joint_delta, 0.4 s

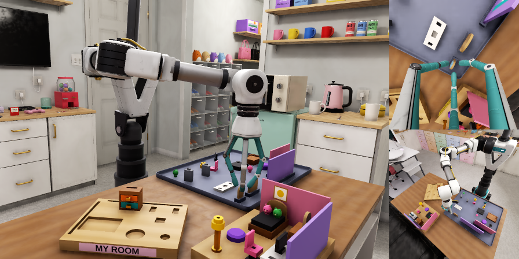R joints 98 28 -99 80 93 -82 51, 707 -136 55, 0 0 -100, 100 1 0, 30, tips 0 -21 199, 19 10 200, -19 11 200. Torso joints 268. Base. Camera 1124 -841 374, -64 74 -20, 75 66 3

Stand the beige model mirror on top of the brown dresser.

R490499498498493508497499t500500500i500500500m500500500 B500500500
